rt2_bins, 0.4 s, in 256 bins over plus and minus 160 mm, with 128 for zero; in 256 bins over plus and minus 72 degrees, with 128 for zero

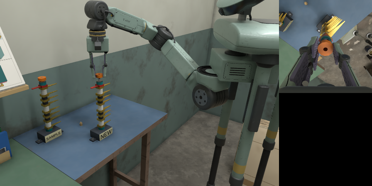R 690 3 301, 0 0 -100, -97 -23 0, 29. Base. Camera 459 923 608, 6 -92 -39, -100 -8 3

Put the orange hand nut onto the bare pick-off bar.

0 128 128 122 128 128 128 215 128 128 128
